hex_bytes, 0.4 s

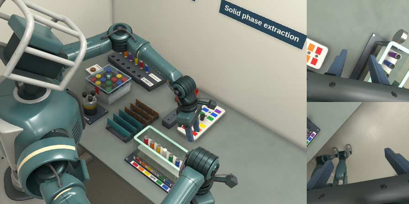R 155 912 552, 0 100 0, 32 0 -95, 110. L 204 1024 937, 26 96 -13, -45 0 -89, 46. Base. Camera 1188, 4 68 73, 100 -6 0

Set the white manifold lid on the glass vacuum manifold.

8008008008008008000007483508408D6842552946800800800
